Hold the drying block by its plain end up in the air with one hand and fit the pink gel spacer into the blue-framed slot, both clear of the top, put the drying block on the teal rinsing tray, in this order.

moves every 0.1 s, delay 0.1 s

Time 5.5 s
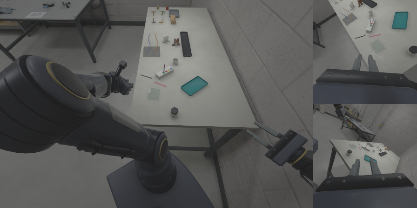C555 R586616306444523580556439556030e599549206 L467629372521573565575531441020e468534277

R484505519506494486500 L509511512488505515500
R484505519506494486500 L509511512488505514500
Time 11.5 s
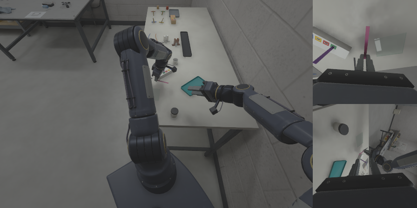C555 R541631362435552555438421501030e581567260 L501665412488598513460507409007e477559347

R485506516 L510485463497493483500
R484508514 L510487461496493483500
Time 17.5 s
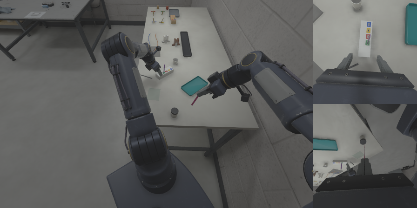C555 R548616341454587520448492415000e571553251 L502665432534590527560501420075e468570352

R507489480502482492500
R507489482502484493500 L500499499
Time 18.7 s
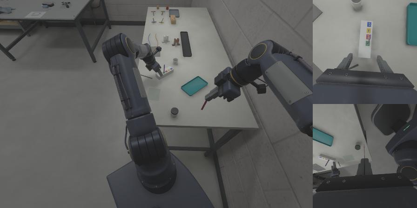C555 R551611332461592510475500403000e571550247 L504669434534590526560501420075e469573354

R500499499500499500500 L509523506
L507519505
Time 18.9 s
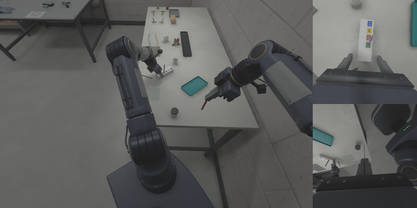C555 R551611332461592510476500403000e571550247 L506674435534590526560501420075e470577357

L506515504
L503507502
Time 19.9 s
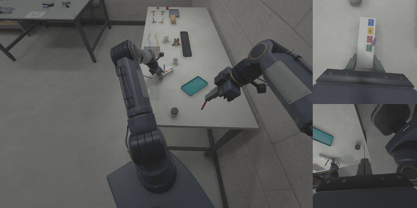C555 R551610332461592510476500403000e571550247 L507678437534590527560501420045e471580359

L500499498500500500490
L499499499500500500490
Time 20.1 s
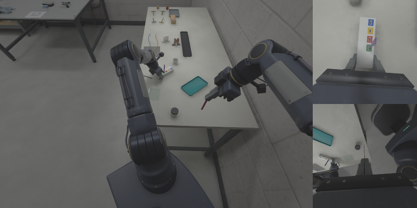C555 R551610332461592510476500403000e571550247 L507678437534590527560501420045e471580359

L499499499500500500490
hold
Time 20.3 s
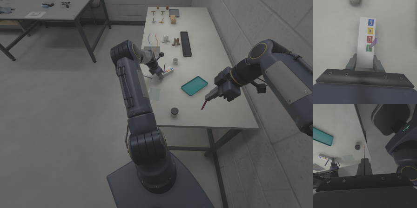C555 R551610332461592510476500403000e571550247 L507678437534590527560501420045e471580359

hold
hold
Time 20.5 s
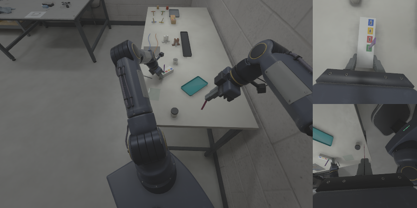C555 R551610332461592510476500403000e571550247 L507678437534590527560501420045e471580359

hold
hold
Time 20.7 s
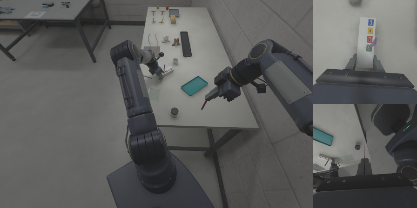C555 R551610332461592510476500403000e571550247 L507678437534590527560501420045e471580359

R499500500 L500491499
R499502503 L500483496
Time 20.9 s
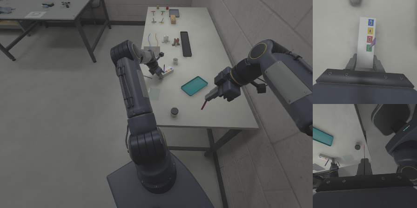C555 R551611332461592510476500403000e571550248 L507678436534590526560501420045e471579358

R499503505 L504472485500505500500
R498504506 L507465470500510500500e492472482
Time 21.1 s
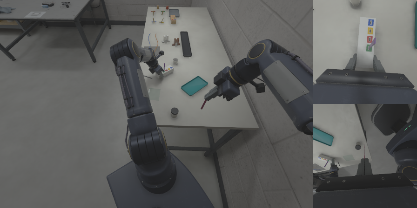C555 R551611333461592510476500403000e571551249 L508673434534591525558501419045e471575356

R498505507 L510464458500514501500e491467476
R498505507 L510469450499516501500e493467474
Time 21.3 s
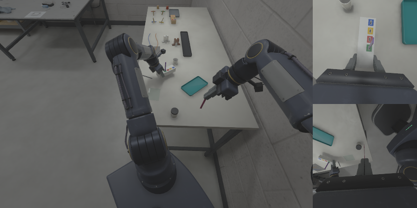C555 R551613335461592510476500403000e571552251 L510665426535591522550501414045e469567351

R499505506 L512476446499517501500e495470474
R498506505500500499500 L513482445499517501500e496474476
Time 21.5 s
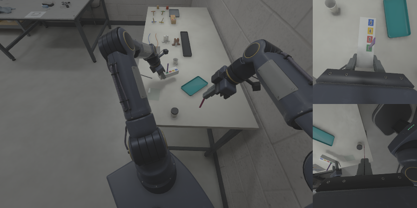C555 R551614337461592509476500403000e570554253 L512660415537591517539501408045e468560345

R498505505 L514487442499517500500e497477476
R498505505 L513490441499517500500e498479476
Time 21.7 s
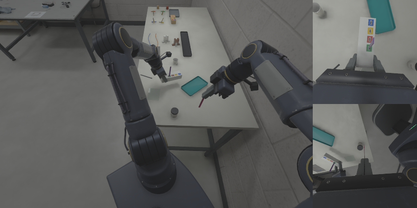C555 R550615338462592509476500403000e570555254 L515658403538592512527501404045e468555340

R499506504 L513492440499517499500e499481477
R499505503 L513493440499517499500e500482478
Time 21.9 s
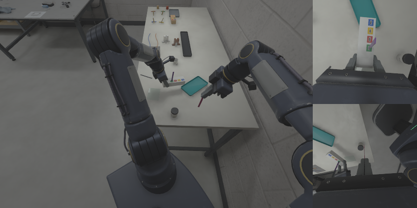C555 R550616340462592509476500403000e569556256 L518656391539592506515500401045e468550334

R499505503 L513495442500517499500e501484479
R499505503 L513495441500517498500
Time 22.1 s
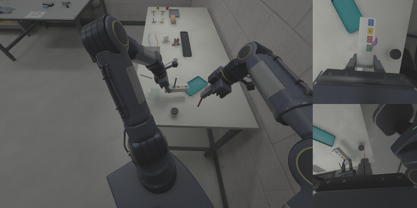C555 R550618341462592509476500403000e569557257 L521656379540592501503500400045e468547329

R499505503 L513495441499516497500
R499505503 L513495443499516497500
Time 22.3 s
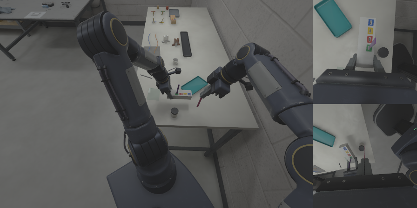C555 R550619342462592509476500403000e569558258 L524655366541591496491500400045e469543325

R499505503 L511496453500513498500
R499505502 L507496466500509498500
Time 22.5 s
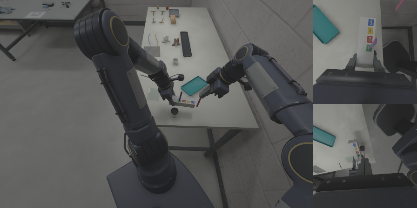C555 R550620343462592509476500403000e569559259 L526654356541591492481501402045e471541321

R499504502 L504497481499505499500
R499502501 L501498493499502499500
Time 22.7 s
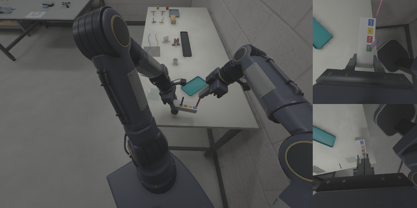C555 R550621343462592509476500403000e569560260 L527654352541590490476500403045e472540319

R499501500
hold
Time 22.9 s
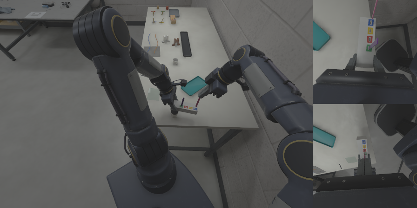C555 R549622344462592509476500403000e569560260 L527654351542590489476500403045e472540319

hold
hold
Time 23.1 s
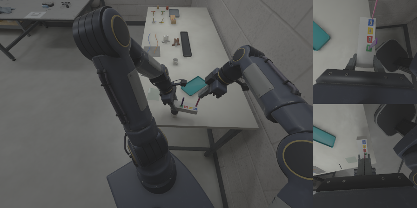C555 R549622344462592509476500403000e569560260 L527654351542590490476500403045e472540319

R501503498
R501507499
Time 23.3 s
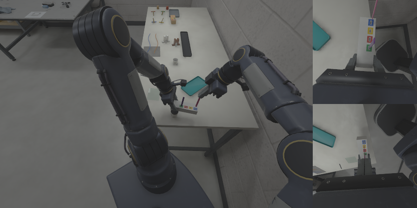C555 R550622344462592509476500403000e569560260 L527654351542590490476500403045e472540319

R501509499499499500500 L500499499
R500509498
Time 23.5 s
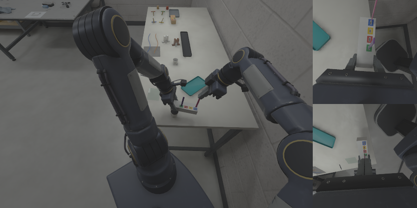C555 R550625344462592509477499403000e569561261 L527654352542590490476500403045e472540319

hold
hold
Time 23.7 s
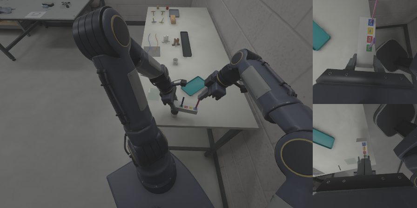C555 R550626344462592508477499403000e569562261 L527654352542590490476500403045e472540319

hold
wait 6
R499500499500499499500
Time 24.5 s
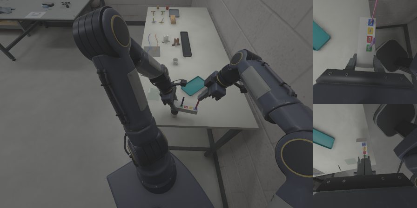C555 R550626344462592508477499403000e569562261 L527654352542590490476500403045e472540319

R499501500
R500502500
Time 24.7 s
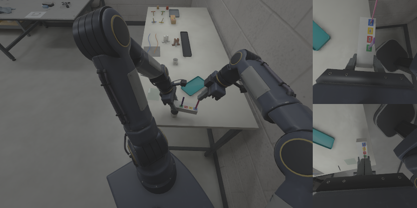C555 R550626344463592508478499402000e569562261 L527654352542590490476500403045e472540319

hold
R500501498
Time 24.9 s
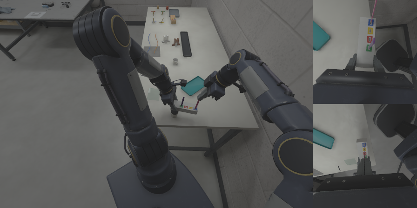C555 R550627344463592508478499402000e569562261 L527654352542590490476500403045e472540319

R499502498
R499504499
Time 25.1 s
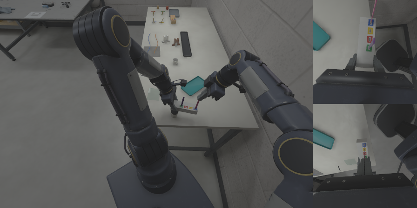C555 R550627344463592508478499402000e569562261 L527654352542590490476500403045e472540319

R500505499
R500506498
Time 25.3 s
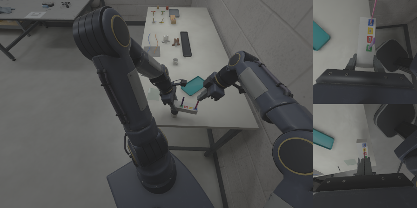C555 R550629344463592508478499402000e569563262 L527654352542590490476500403045e472540319

R500507498
R500508498
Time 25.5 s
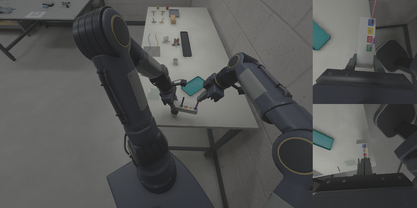C555 R550630344463592508478499402000e570563262 L527654352542590490476500403045e472540319

R500507499
R500506498
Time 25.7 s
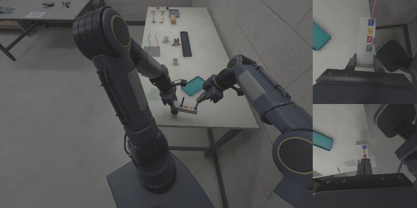C555 R550632344463592508478499402000e570564262 L527654352542590490476500403045e472540319

R500505498
R500503498
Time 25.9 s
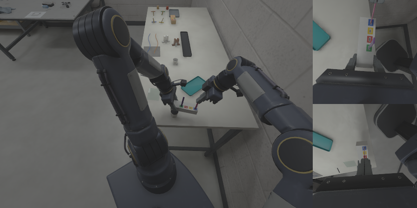C555 R550633344463592508478499402000e570564262 L527654352542590490476500403045e472540319

R500501499
hold
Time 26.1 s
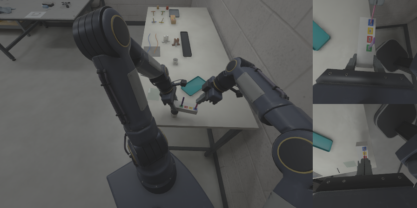C555 R550634344462592508478499402000e570564262 L527654352542590490476500403045e472540319

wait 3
R500500498501500500520
hold
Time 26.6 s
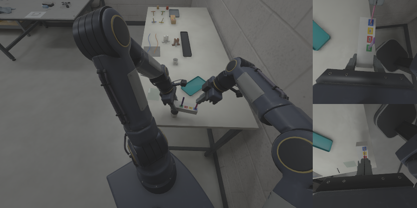C555 R550634344462592508478499402000e570564262 L527654352542590490476500403045e472540319

hold
hold
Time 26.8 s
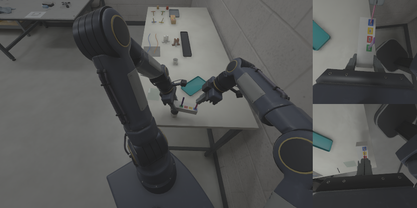C555 R550634344462592508478500402000e570564262 L527654352541590490476500403045e472540319

hold
R499499499
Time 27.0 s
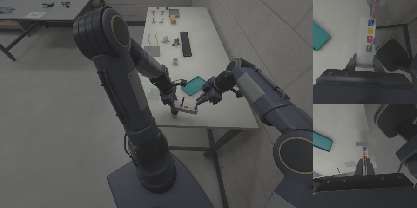C555 R550634344462592508478500402020e570564262 L527654352542590490476500403045e472540319

R499498499
R501492498
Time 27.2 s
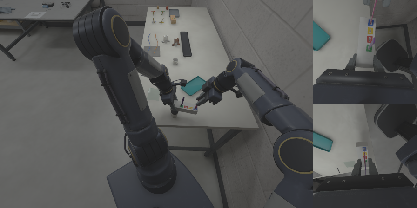C555 R550634344462592508478500402020e570564262 L527654352542590490476500403045e472540319

R504484497500500500520
R508475494
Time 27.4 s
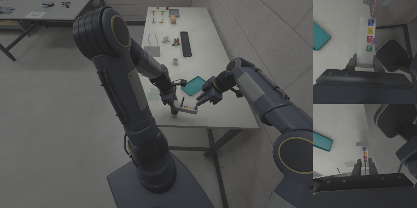C555 R550632344462592508478500402020e570563261 L527654352542590490476500403045e472540319

R512469490
R521470477
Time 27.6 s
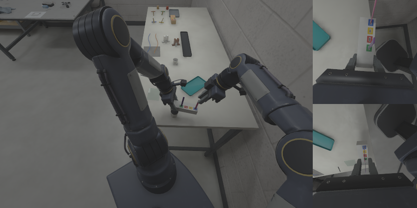C555 R552626343462592508478500402024e571561259 L527654351542590490476500403045e472540319

R527476466
R525482466e510480472
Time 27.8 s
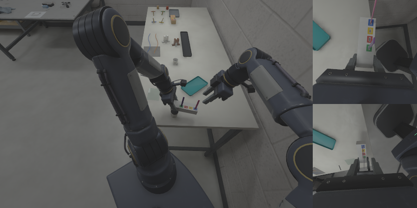C555 R558620337462592508478500403040e575555252 L527654351542590489476500403045e472540319

R517488475
R508494486
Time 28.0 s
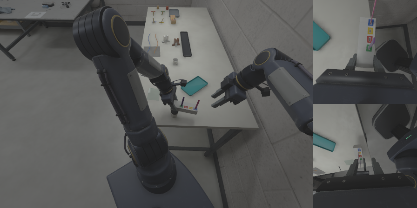C555 R562617331462592509478500403040e576552248 L527654352542590490476500403045e472540319

R503497494
hold
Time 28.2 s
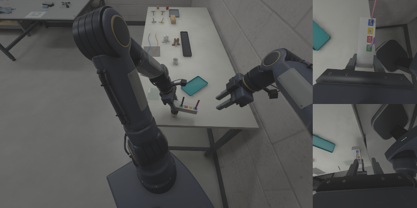C555 R564616329462592509478500403040e576551247 L527654352542590490476500403045e472540319

hold
L507499511500496500500
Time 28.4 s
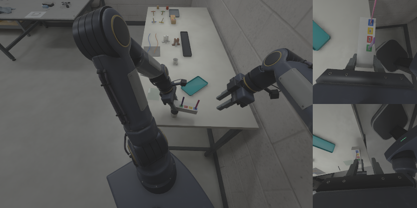C555 R564616329462592508478500402040e576551247 L527654352542590490476500403045e472540319

L515500524500491500500
L521501535500487501500
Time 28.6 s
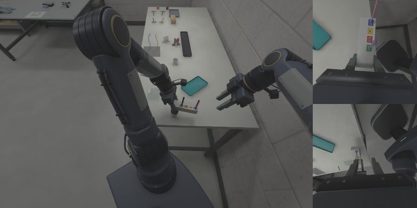C555 R564616329462592508478500402040e576551247 L529654355542590491480500402045e471542323

L524502542501484501500
L526502544501483501500e508517530
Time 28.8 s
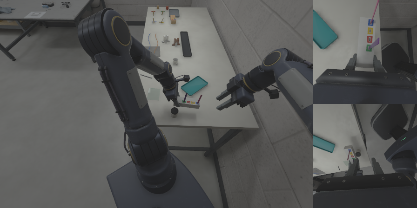C555 R564616329462592508478500402040e576551247 L534655364541591496491499400045e472545329

L526501543501483500500
L525501543501483499500
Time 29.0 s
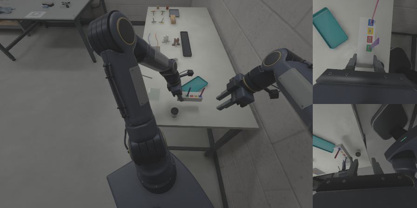C555 R564616329462592508478500402040e576551246 L539656373540591501504500400045e475549335

L525502544501484499500
L525505543501484499500
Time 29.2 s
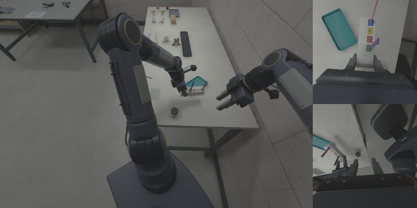C555 R564616329462592508478500402040e576551246 L545657383540591506516500401045e479552340

L524508542501483499500
L522514538501483498500
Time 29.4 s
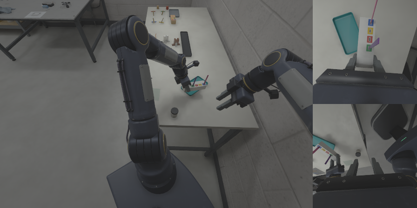C555 R564616329462592508478500402040e576551246 L550658392539591511528500404045e485555345

L519519533501484498500e524521521
L513521524502487498500e520519517
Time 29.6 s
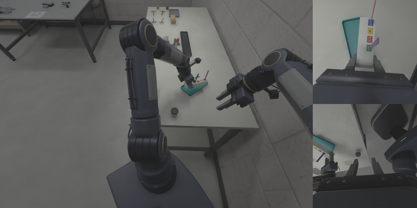C555 R564616329462592508478500402040e576551246 L555662400538591516539500408045e490560349

L509518517502490498500e516516512
L504510508e509510507
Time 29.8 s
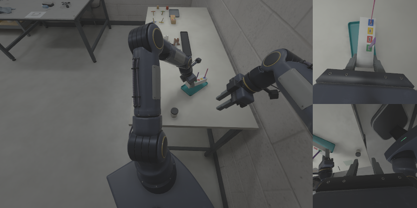C555 R564616329462592508478500402040e576551246 L558668405537591520548500412045e494563352

Le503504503
hold
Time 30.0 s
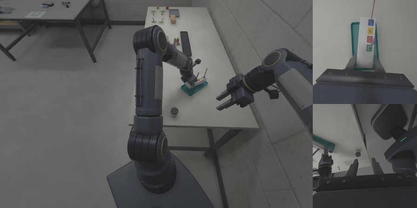C555 R564616329462592508478500402040e576551246 L558670407537590522550500413045e495564352

hold
L499505499501499499500
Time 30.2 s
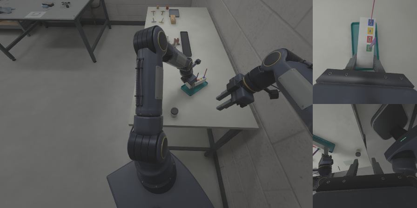C555 R564616329462592508478500402040e576551246 L558669407537590522550500413045e495564352

L499511500
L499514499
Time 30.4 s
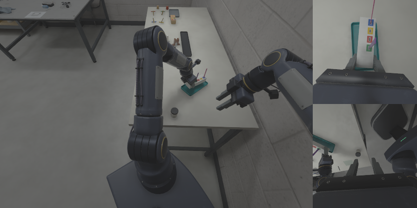C555 R564616329462592508478500402040e576551246 L558671407537590522551501414045e496565353

L499512499
L499509498
